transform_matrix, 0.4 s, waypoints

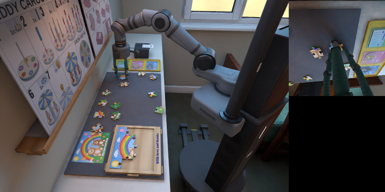R 581 316 28, -1 0 -100, 100 5 -1, 59. Base. Camera -301 779 633, 64 -46 -61, -58 -82 1
matrix: -0.051 0.999 -0.009 0.581 0.999 0.051 0.000 0.316 0.001 -0.009 -1.000 0.028; gripper: 0.059
base: 0.000 0.000 0.000

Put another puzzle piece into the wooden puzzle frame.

matrix: -0.051 0.999 -0.009 0.581 0.999 0.051 0.001 0.316 0.001 -0.009 -1.000 0.028; gripper: 0.041
